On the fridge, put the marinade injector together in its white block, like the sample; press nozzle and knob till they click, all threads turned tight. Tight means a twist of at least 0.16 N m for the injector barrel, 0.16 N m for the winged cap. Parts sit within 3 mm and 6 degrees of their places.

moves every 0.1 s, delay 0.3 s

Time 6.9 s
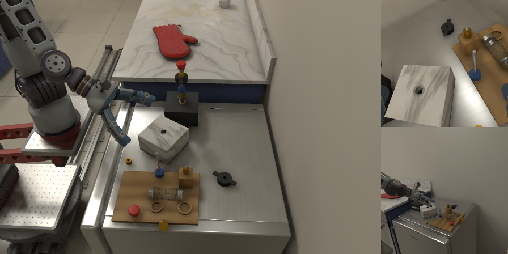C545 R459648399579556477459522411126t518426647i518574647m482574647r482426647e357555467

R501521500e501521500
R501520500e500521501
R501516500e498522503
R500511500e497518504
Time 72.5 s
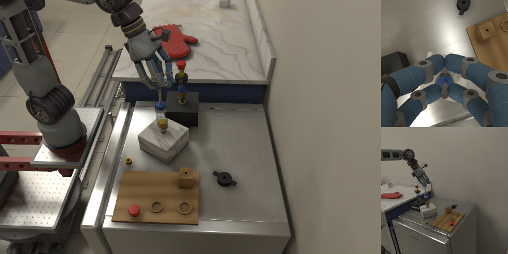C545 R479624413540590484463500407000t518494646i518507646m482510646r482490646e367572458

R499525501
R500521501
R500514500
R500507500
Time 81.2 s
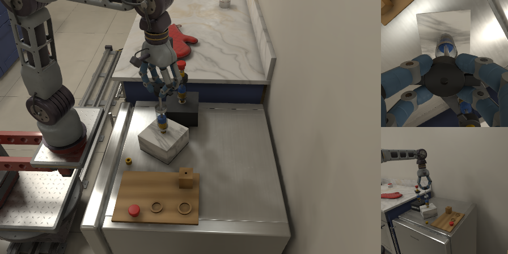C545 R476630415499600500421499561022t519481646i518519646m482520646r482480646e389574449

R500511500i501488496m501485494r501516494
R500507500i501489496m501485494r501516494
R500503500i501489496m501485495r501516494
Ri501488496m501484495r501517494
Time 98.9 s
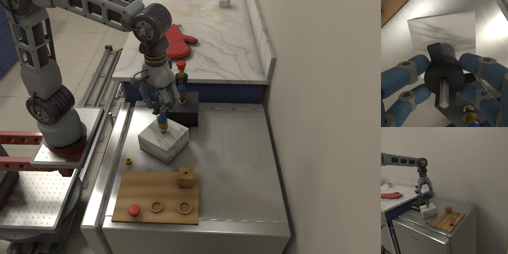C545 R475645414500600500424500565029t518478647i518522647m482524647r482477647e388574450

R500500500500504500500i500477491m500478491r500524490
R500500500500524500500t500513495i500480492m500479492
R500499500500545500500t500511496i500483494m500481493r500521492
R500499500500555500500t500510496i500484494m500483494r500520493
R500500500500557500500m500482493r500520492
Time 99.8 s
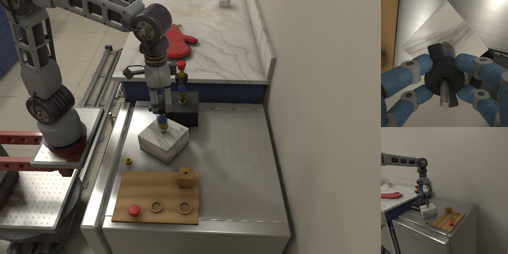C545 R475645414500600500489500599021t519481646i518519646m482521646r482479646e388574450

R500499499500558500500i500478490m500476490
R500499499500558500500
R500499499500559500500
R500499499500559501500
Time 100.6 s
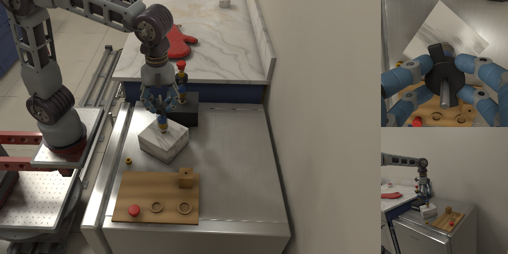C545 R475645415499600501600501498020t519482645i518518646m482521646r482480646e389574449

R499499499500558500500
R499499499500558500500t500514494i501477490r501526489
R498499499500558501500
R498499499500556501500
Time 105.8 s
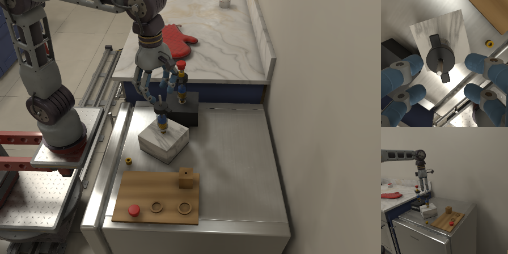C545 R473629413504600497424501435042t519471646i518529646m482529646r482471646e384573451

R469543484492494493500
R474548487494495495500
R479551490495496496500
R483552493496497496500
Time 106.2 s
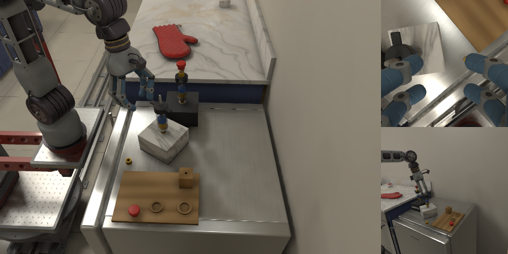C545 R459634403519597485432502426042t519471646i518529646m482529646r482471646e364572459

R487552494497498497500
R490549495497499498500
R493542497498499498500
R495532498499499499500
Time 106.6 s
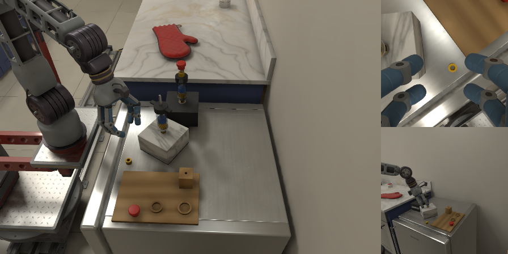C545 R450655399527594479437501422042t519471646i518529646m482529646r482471646e358572465

R498517499
R499505500
R500500500
hold
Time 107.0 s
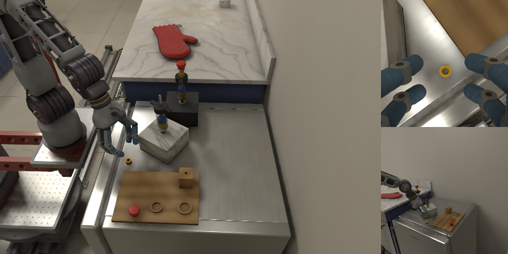C545 R446673397530593477439500421042t519471646i518529646m482529646r482471646e361572463

hold
R503508498
R505516496499500500500t500503500i500497500m500497500r500504500
R507521495i500496500m500496500
R507520495i500496499m500496499r500505499
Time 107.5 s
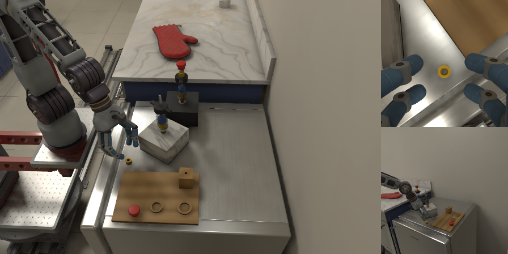C545 R446674397530593477439500421042t519471646i518529646m482529646r482471646e361572463

R506519496t500514496i500479493m500479493r500521493
R504514497t500501501i500499501m500499501r500501501
R502507498t500507499i500490498m500490498r500510498
R501503499t500494502i500509503m500510503r500489503
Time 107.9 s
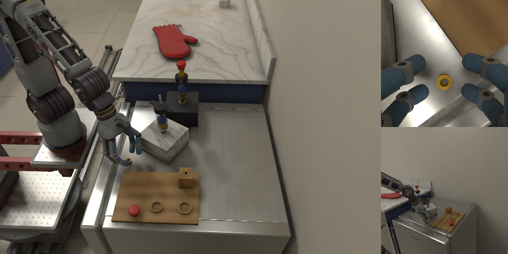C545 R449682395530592476439499421036t519474646i518526646m482526646r482474646e367572458

Ri500507502m500507502r500492502
Rm500508502r500491502
Rt500501501i500500501m500500501r500501501
Rt500504500i500495500m500496500r500505500
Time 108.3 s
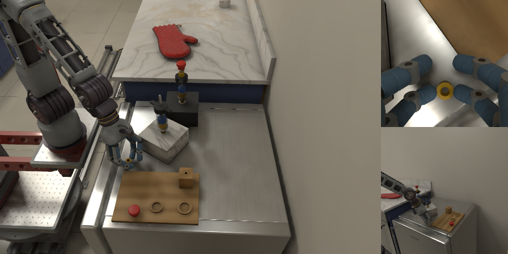C545 R450686394530592476439500421021t519480645i518517644m482518645r482483645e371572456

Rt500505500m500495500
Rt500505500i500495500m500495500r500506500
Rt500505500i500496500m500495500r500505500
Rt500501500i500499500m500499500r500502500
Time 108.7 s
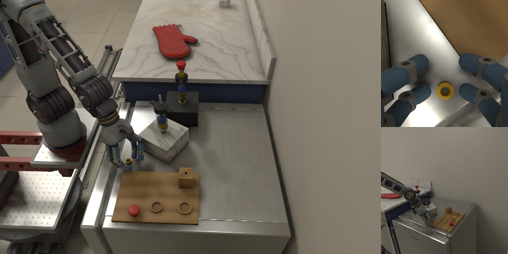C545 R450686394530592476439499421028t519478647i518522647m482523647r482478647e371572456

Rt500508497i500487496m500488496r500513496
Rt500516493i500477490m500477490r500523489
Rt500519492i500473487m500472487r500528486
Rt500494503i500509504m500500501r500499501
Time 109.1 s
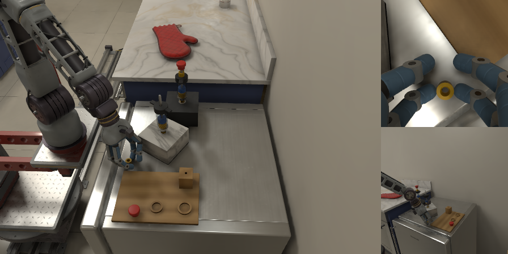C545 R450686394530592476439499421018t519483647i518517647m482518647r482483647e371572456

Rr500498501
hold
hold
R500485500500499500500m500498500
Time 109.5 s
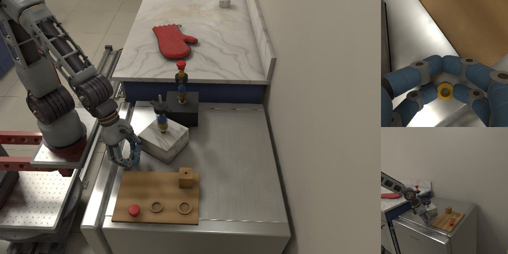C545 R450686394530592476439499421000t519492644i518504642m482516646r482485646e371572456

R501469501r500501500
R504456502500498500500
R508450504500496500500m500498499r500502500
R512446507500494500500m500498499
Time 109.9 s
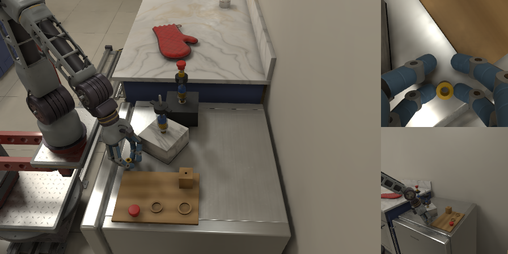C545 R450684394530592476439499421014t519485646i518515647m482517647r482483647e369572456

R515446509500494500500r500503499
R519448512501494500500m500498499
R521450514501493500500
R524452516500493500500r500503499
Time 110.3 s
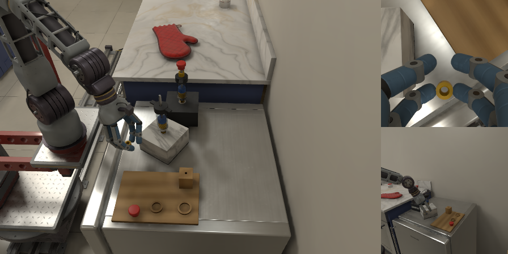C545 R453663396531592478443499418014t519485646i518515647m482516647r482483647e362572462

R526455518500492500500m500497499
R527461520500492500500
R525468520500493500500r500504499
R522480517500494499500
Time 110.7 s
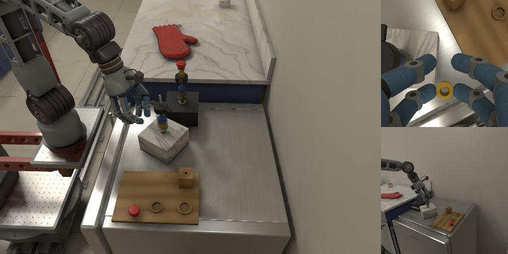C545 R462641402533592481452499413014t519485646i518515647m482516647r482483647e361572462

R517491514501495499500r500504498
R510497508501497500500
hold
Rm500496499
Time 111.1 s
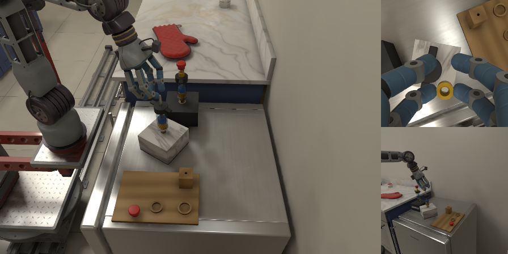C545 R473628410535592484461499408014t519485646i518515647m482516647r482484647e365572459

hold
R501501500r500504499
R507502502
R513503504
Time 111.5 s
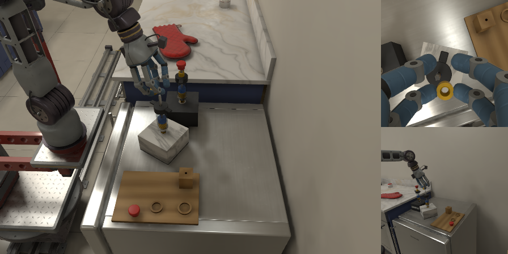C545 R475627412535592486463500407014t519485646i518515647m482516647r482484646e366572458

R511505503m500495499
R504507501
R500509500
R500510500
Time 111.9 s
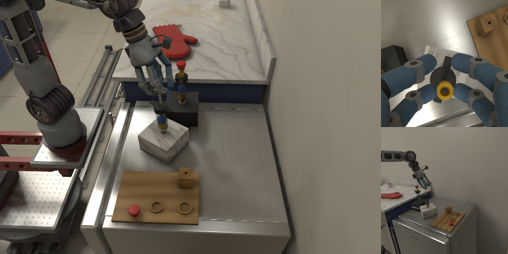C545 R479628413535593486463500407014t519485646i518515647m482516647r482484646e368572457

R500513500m500495498
R500516500r500505499
R501517500
R500515500
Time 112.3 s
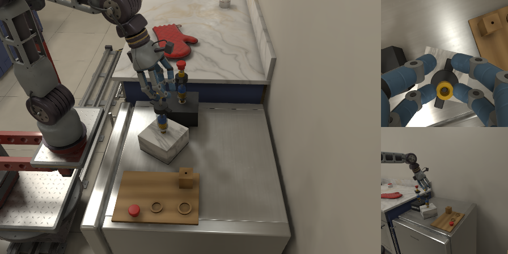C545 R479632413535592486463500407014t519485646i518515647m482516647r482484647e369572457

R500509500
R500503500
hold
Rr500506498
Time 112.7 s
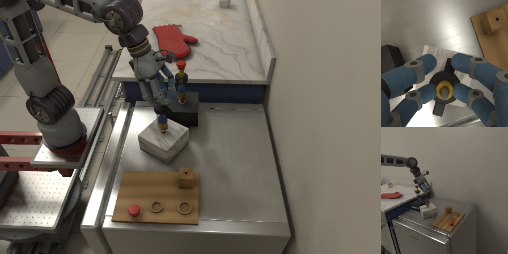C545 R479639413535593486463500407014t519485646i518515647m482516647r482484647e369572457

Rt500498500i500502500m500497498r500504498
Rt500495500i500506500m500501498r500500498
R500499500t500492500i500509500m500506499r500495499
Rt500490500i500511500m500511499r500490499
Rt500489500i500511500m500514500r500486500
Rt500489500i500511500m500514501r500486501
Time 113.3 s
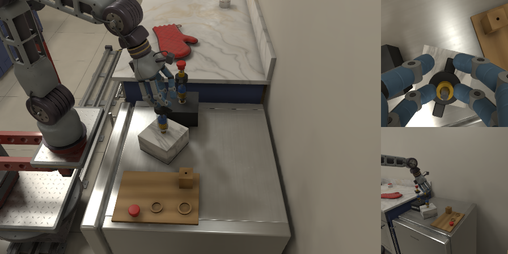C545 R479639413535592486463500407021t519481646i518518647m482517646r482483646e370572457

R500498500t500489500i500511500m500513501r500487501
R500486500t500489500i500512500m500512501r500488501
R499474497500502500500t500489500i500512500m500511500r500488500
R497470482499507499500i500509500m500508500r500491500
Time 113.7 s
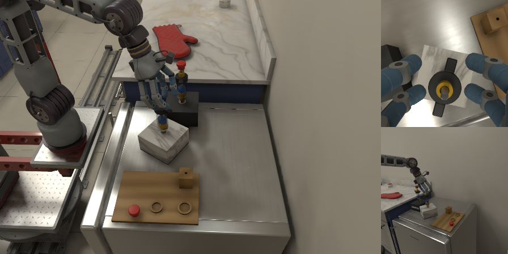C545 R479639413535592486463500407048t519468647i518531647m482532646r482469646e369572457

R494475464499511499500
R491486452499513499500
R489498448499513499500
R486508448499512499500
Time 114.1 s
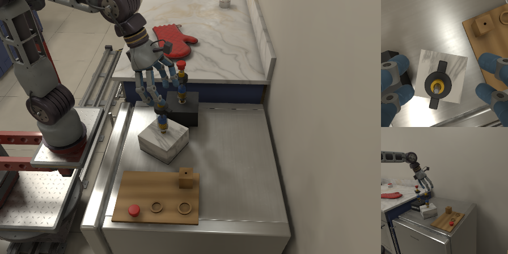C545 R478628408535592483457500410073t519456647i518544647m482544646r482456647e369572457

R484515450499511499500
R483521452499510499500
R482526455498510499500
R482532458498509499500
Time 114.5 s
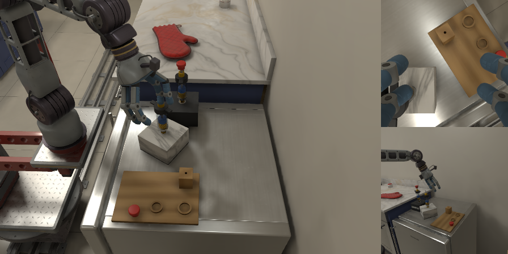C545 R473628386533591476442500419074t519455647i518545647m482545646r482455647e373572454

R483536462499508499500
R484540466499507499500
R485544470499506500500
R487546475499505500500
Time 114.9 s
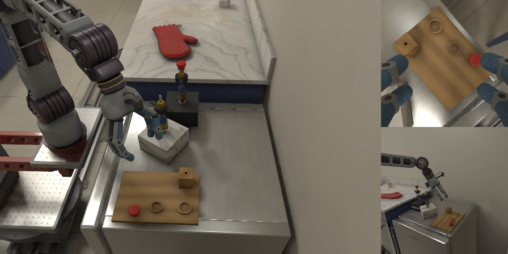C545 R465640367531591471431500427074t519455647i518545647m482545646r482455647e376572450

R490546479499505500500
R492540485
R495533489500502500500
R497519494
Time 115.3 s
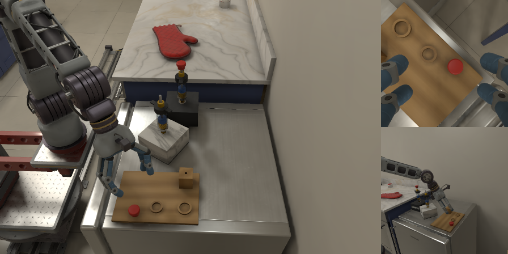C545 R459659355529590468425500433074t519455647i518545647m482545646r482455647e381573444

R499507498
hold
hold
R502508499499501500500t500502500i500499500m500498500r500502500
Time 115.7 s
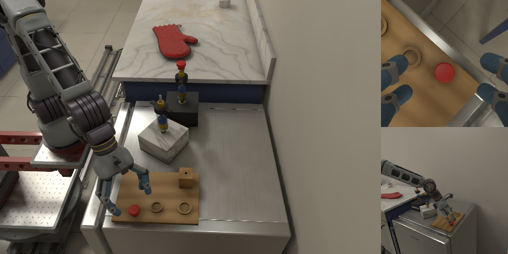C545 R457670351528590467424500435074t519455647i518545647m482545646r482455647e384575438

R505516496t500505500i500495500m500494500r500505500
R507520494t500509500i500492500m500491500r500509500
R506519493t500510500i500489500m500489500r500511500
R505518494t500511500i500489500m500489500r500511500
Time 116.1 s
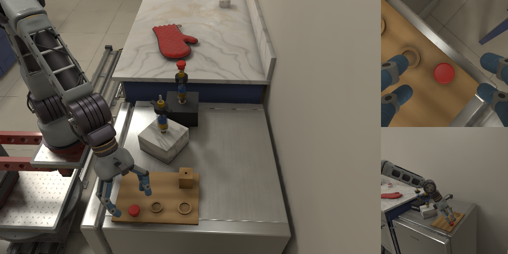C545 R457673351528590466423500436073t519456647i518545647m482544646r482455647e385575438

R504513495t500511500i500488500m500489500r500511500
R502507497t500511500i500488500m500488500r500511500
Rt500505500i500494500m500495500r500507500
Rt500505500i500495500m500495500r500505500
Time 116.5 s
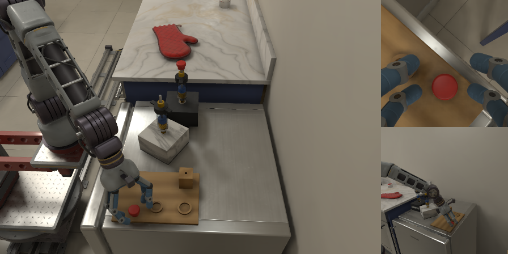C545 R460681348528590466423500436048t519469647i518533647m482532646r482467647e389577433

Rt500504499i500494499m500495499r500505499
Rt500513496i500481494m500482494r500518494
Rt500501500i500498500m500498500r500502500
hold
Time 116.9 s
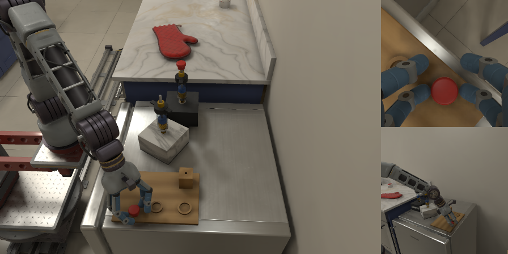C545 R460682348528590466423500436030t519478647i518524647m482523646r482476647e390577431

Rt500494502m500500501
hold
Rr500502500
R500498500m500498500
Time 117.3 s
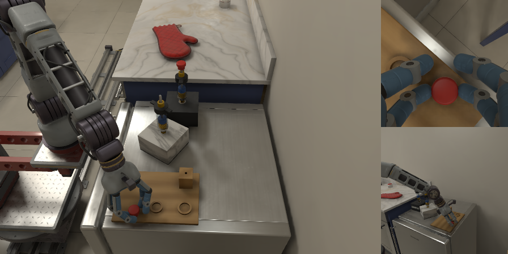C545 R460681348528590466423500436022t519481646i518519646m482522647r482478647e390577431

R500487500
R501473501500499500500r500503500
R503460508500496500500m500497499
R506454516500494500500r500503499
R510453524500492500500
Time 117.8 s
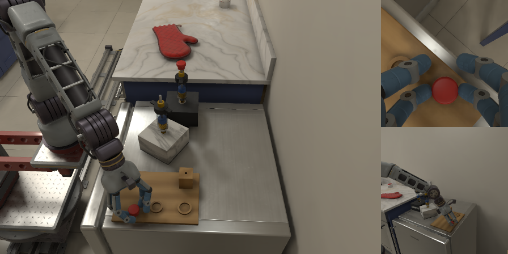C545 R460680348528590466423499436025t519479646i518520647m482522647r482478647e390577432

R512456529501491500500m500497499
R512459534501491500500r500503499
R511462537500492500500
R512464540500491500500m500496499
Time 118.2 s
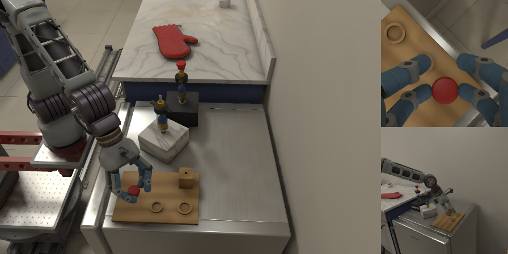C545 R463661354530590468428499430025t519479646i518520647m482522647r482478647e384574440

R511466541500491500500r500504499
R510468543501491499500
R509470544501490499500
R507473546500490500500
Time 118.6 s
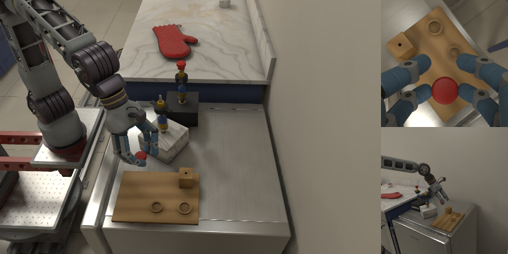C545 R468645369534590472438499422025t519479646i518520647m482522647r482478647e377572449

R506475547500490500500r500504498
R505479546501491500500
R504484542501491500500m500495498
R503491534501493500500r500504499
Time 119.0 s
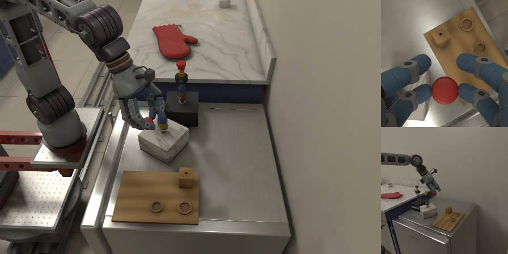C545 R472632388538590477449499414025t519479646i518520647m482522647r482478647e370572456

R502497525500495500500
R501501514500497500500r500505499
hold
hold
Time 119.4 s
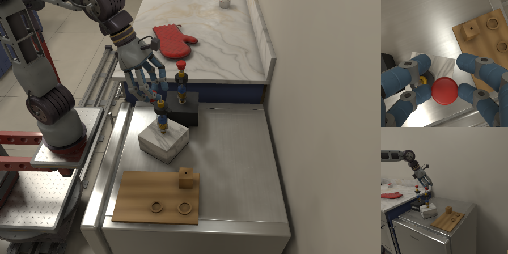C545 R474625406541590482460500408025t519479646i518520647m482521646r482478646e364572459

hold
R508502506m500495499
R515505511r500506499
R513508510
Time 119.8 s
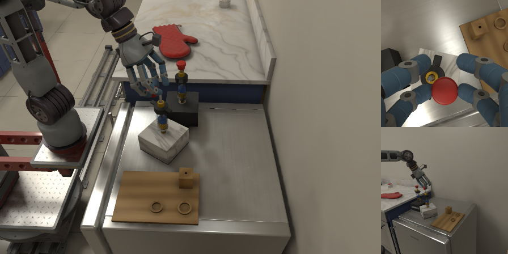C545 R474625409541590483463499407025t519479646i518520647m482521646r482478646e363572460

R506509506
R502509502
R501509500
R500506500
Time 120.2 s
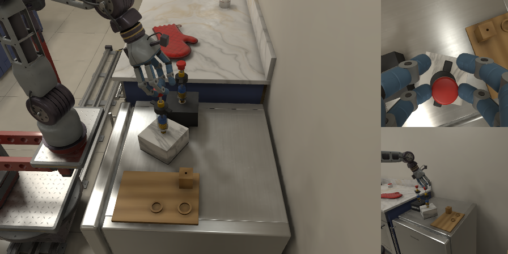C545 R479627413541590483463499407025t519479646i518520647m482522647r482479647e365572459

Rm500494499
hold
hold
hold
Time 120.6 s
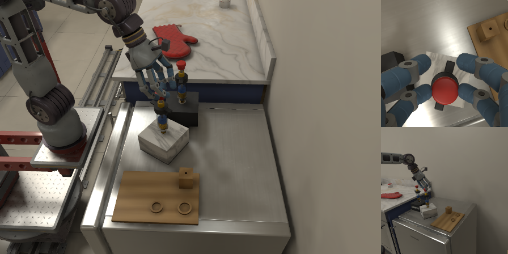C545 R479630413541590483463500407025t519479646i518520647m482522647r482479647e365572458

hold
R500499500t500497500i500504500m500498499r500502499
Rt500495500i500506500m500500499r500499499
Rm500501499r500499499
Rm500502499r500498499
Rm500502499
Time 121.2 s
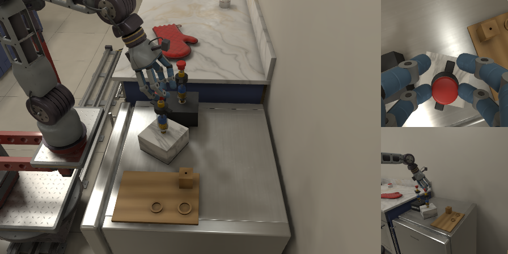C545 R479630413541590483463500407027t519478646i518521647m482522647r482478647e365572458

R500498500m500503500r500497500
R500490500r500497501
R500483500m500502501
R500487500
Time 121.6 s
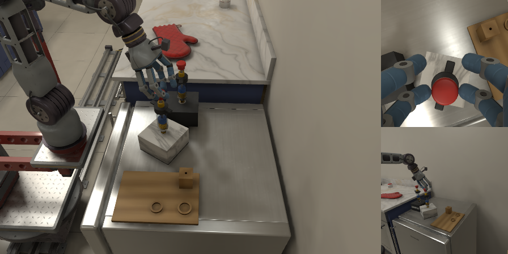C545 R479630413541590483463500407036t519474646i518526647m482523646r482476646e365572458

hold
hold
hold
R500501500t500503500i500496500m500496500r500503500
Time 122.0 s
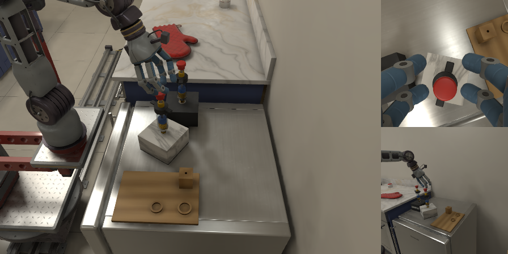C545 R479625413541590483463500407036t519474646i518526647m482526646r482474647e365572458

R499502500t500507500i500493500m500493500r500507500
R499502500t500510500i500490500m500490500r500510500
Rt500511500i500489500m500489500r500511500
Rt500503500i500497500m500497500r500503500
Rt500510496i500484494m500484494r500516494
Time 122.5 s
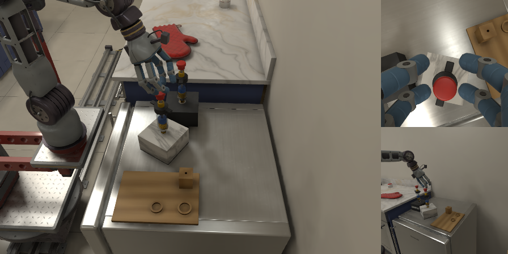C545 R479626413541590483463500407027t519479647i518522647m482522647r482478647e365572458

Rt500501500i500498500m500498500r500502500
R500501500t500503501i500497501m500497501r500503501
R500506500t500507497i500489495m500489495r500511495
R500512500t500523488i500468481m500468481r500532481
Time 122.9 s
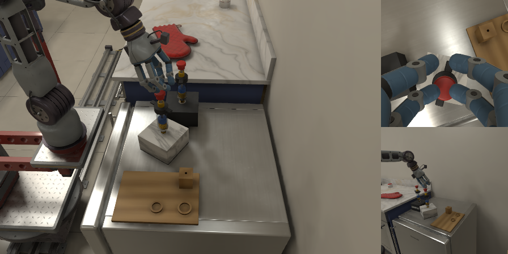C545 R479626413541590483463500407004t519490645i518509644m482509644r482490644e365572458

R501515500t500500501i500499500m500499500r500500501
R500515500t500498501r500499501
R501515500i500502501r500498502
R501513499t500498501i500505502m500506504r500494504
